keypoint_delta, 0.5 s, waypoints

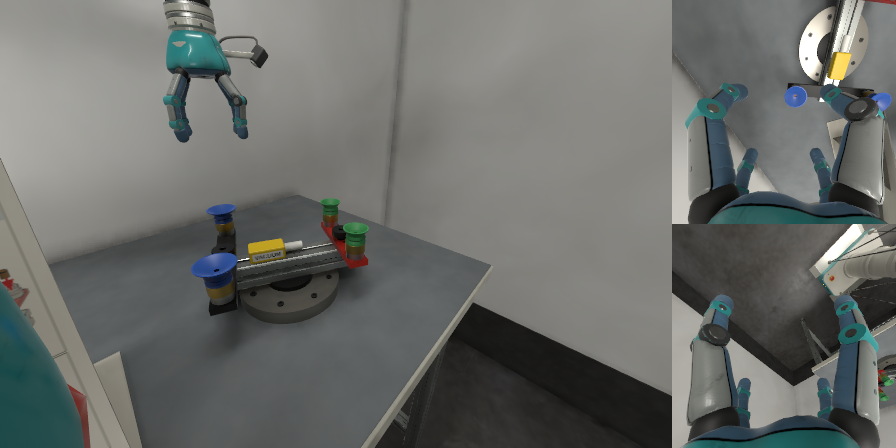R 507 -72 15, 0 100 0, -75 0 66, 126, tips 0 -73 123, 72 0 123, 0 72 123, -72 0 123. L -200 32 427, 0 100 1, 94 1 -34, 100, tips 0 57 123, 57 0 123, 0 -57 123, -56 0 123. Base. Head 41 25. Camera 288, 0 43 90, 100 0 0

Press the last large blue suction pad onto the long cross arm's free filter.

R500500500i500500500r500500500 L501497501503501498495500501t500500500i500500500m500500500r500500500 B500500500
